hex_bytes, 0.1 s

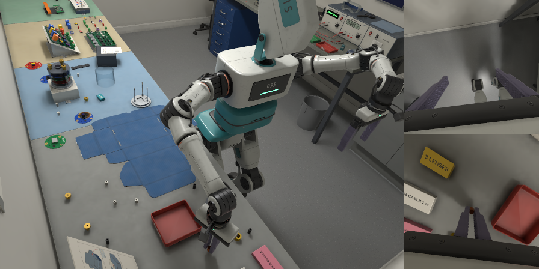R 131 912 446, 0 100 0, -77 0 63, 12. L 666 713 797, 0 100 0, -86 0 -50, 128. Base. Camera 948, 8 68 73, 99 -11 0

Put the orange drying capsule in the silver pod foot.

7F57FC76F80A80475CFFF800800800800800800000800800800
